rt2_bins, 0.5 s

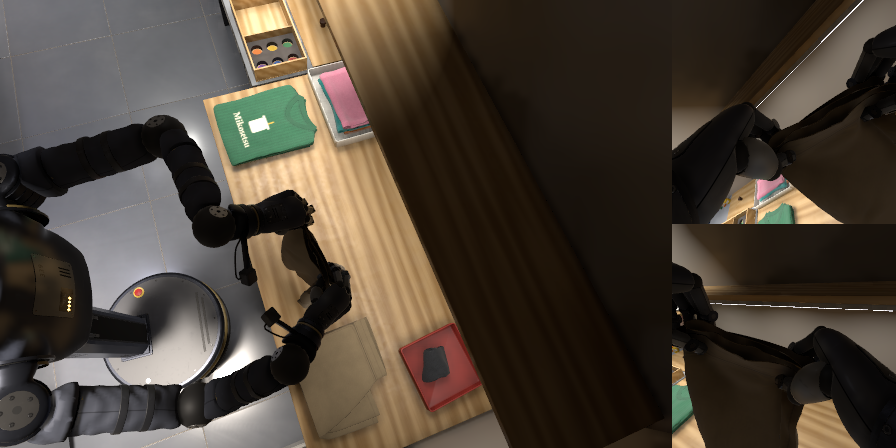R 679 -99 1268, 13 75 -65, 93 14 34, 0, tips 14 44 122, 22 56 125, 3 57 125, -12 51 121, -27 53 109. L 646 9 1315, 29 15 -94, -95 -8 -31, 0, tips 17 -42 123, 20 -58 126, 3 -53 125, -13 -49 122, -27 -51 109. Base. Camera 594 -261 2136, 15 29 -95, 97 -25 7

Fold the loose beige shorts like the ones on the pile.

0 157 102 122 128 125 128 255 128 128 128 128 128 128 128 128 128 128 128 128 128 128 128 157 103 122 128 125 128 255 128 128 128 128 128 128 128 128 128 128 128 128 128 128 128 128 128 128
